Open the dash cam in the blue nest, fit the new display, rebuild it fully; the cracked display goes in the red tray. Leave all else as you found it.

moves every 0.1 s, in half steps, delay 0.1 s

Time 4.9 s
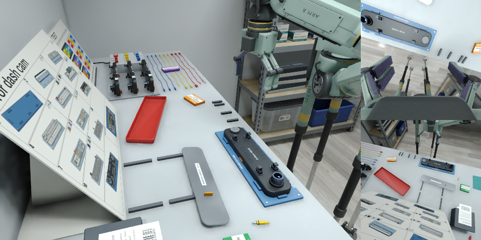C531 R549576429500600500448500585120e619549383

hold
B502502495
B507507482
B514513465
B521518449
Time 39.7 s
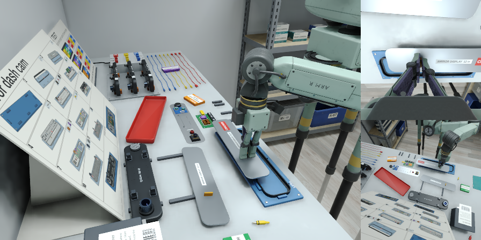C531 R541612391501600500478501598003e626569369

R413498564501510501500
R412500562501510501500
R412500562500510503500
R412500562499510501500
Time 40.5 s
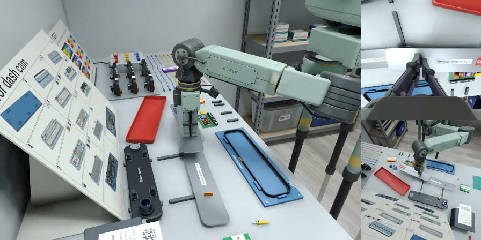C531 R503612419501600500493500600003e581564377

R413500561500510503500
R412500562500510503500
R411500564501510501500
R412500562501512501500
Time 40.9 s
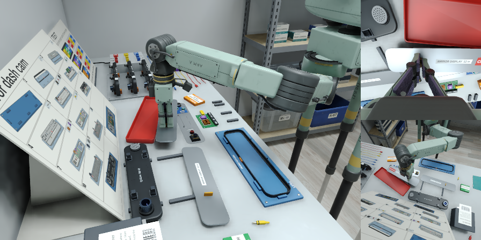C531 R481612434501600500501500600003e561564389

R416502561500512503500
R430508549500508503500
R452512532500504503500
R475510515
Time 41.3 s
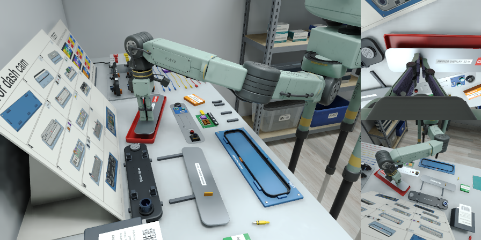C531 R465613446501600500508500600003e545566404

hold
hold
hold
hold
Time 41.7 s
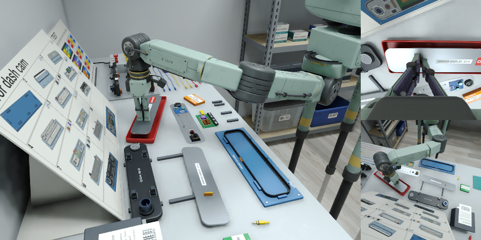C531 R463614447500600500509500600003e543567407

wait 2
R500500503501500499500
R500502506
R500512506
R501524501
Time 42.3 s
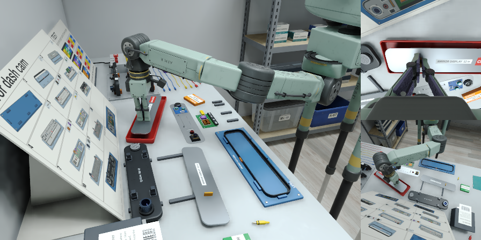C531 R463615447500600500509500600003e543568407

R500530500
R500526500
R501516501
hold
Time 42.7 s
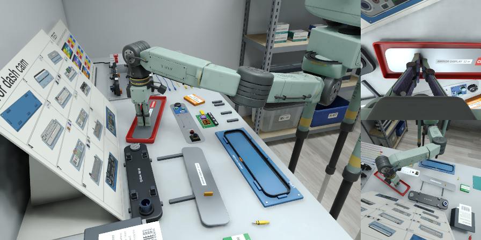C531 R463620448500600500509500600003e543570406

hold
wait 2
R500502500500500500512
hold
hold
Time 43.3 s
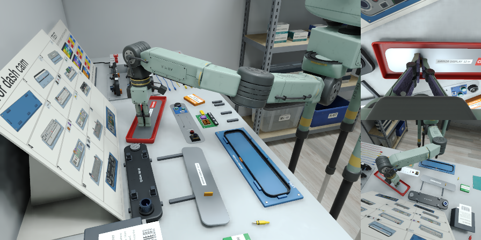C531 R463621448500600500509500600004e543570406

hold
hold
hold
R499492499
R499478499
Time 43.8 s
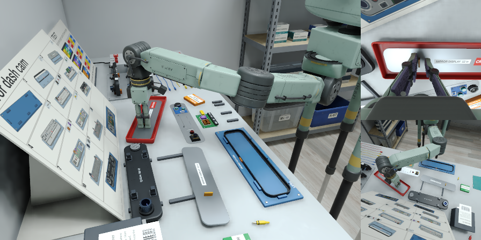C531 R463621448500600500509500600018e543570406

R503468497
R506470491
R514478474
R526484456499498501500
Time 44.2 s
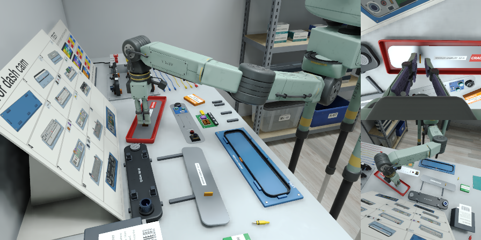C531 R464616447500600500509500600018e543568406

R539488434500496503500
R548492416499494504500e565486432
R552496409499492504500e574488432
R555500409500490503500
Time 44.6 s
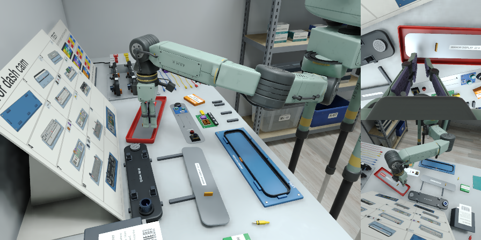C531 R470613436498600500507500600018e553566395

R555500406501490504500
R555500406500492503500
R555500406499492504500
R555500406499492504500
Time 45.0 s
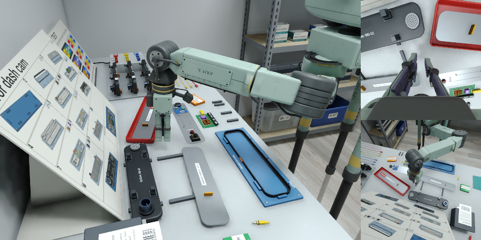C531 R482613416494600499500501600018e570565382

R554500407500492503500
R555500406500492503500
R555500403499492504500
R554500404499492504500
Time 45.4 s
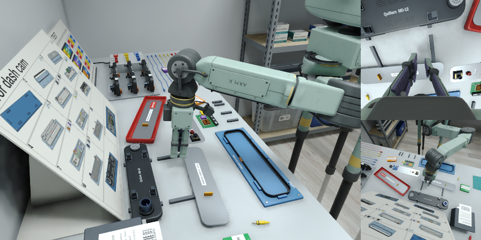C531 R495613394491600498493501600018e587567373

R554500407499490504500
R554502407499490504500
R548504419499492504500
R539508434
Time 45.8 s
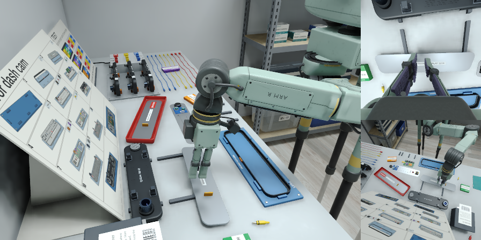C531 R507613373487599497486501599018e603569369

R522508460500498500500
R511506483
R503502497
hold
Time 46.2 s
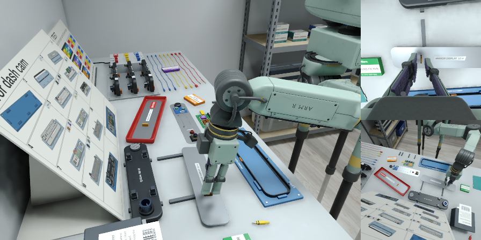C531 R513614363486599497484501599018e610571368

hold
hold
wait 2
R499512501499498499500
R499524501500498497500
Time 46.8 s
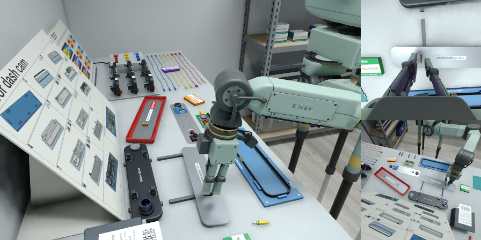C531 R513614364486599496484501599018e610571368

R499528501
R499524499
R500514500
R500504500
